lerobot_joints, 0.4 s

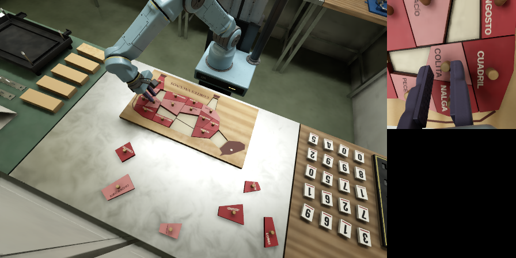R joints 21 42 -11 87 5 91 8, 553 -171 65, -8 52 -85, 99 16 0, 21. Torso joints 414. Base. Camera 960 121 697, -48 -10 -87, -38 92 10
{"j1.pos": 21.3, "j2.pos": 42.5, "j3.pos": -11.0, "j4.pos": 86.7, "j5.pos": 5.3, "j6.pos": 91.1, "j7.pos": 8.3, "grip.pos": 28, "t1.pos": 414.0, "forward.pos": 0.0, "left.pos": 0.0, "turn_left.pos": 0.0}

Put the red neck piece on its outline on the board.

{"j1.pos": 18.5, "j2.pos": 44.0, "j3.pos": -14.2, "j4.pos": 78.5, "j5.pos": 10.9, "j6.pos": 92.2, "j7.pos": 21.5, "grip.pos": 37, "t1.pos": 413.9, "forward.pos": 0.0, "left.pos": -0.2, "turn_left.pos": 0.0}
